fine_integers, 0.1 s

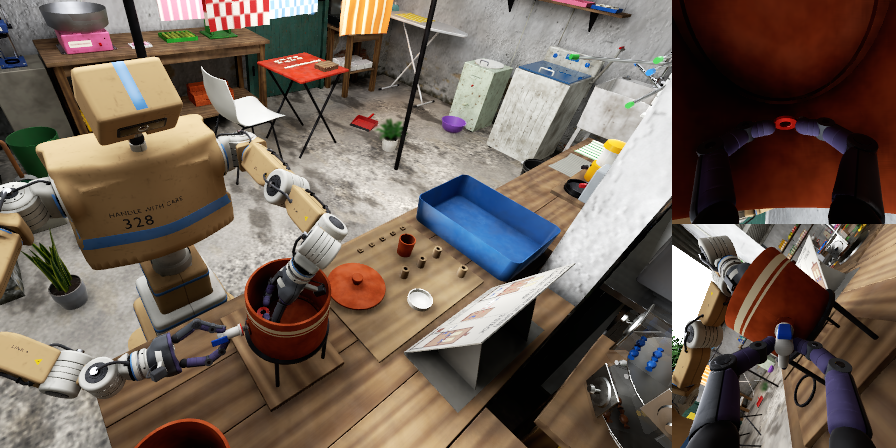R 504 -17 179, 23 97 7, 53 -7 -84, 14, tips 0 -15 145, 0 15 146. L 510 86 197, -25 -44 -86, 87 -49 0, 20, tips 0 20 130, 0 -17 130. Base. Camera 970 -132 907, -57 50 -65, 60 79 9
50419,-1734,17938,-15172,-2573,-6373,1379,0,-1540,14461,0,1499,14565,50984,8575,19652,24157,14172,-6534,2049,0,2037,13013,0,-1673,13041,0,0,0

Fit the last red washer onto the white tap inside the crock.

50422,-1727,17940,-15177,-2581,-6377,0,0,1131,12988,0,-2148,12418,50956,8531,20037,24151,14164,-6514,569,0,1833,12912,0,-1367,12968,0,-1,0
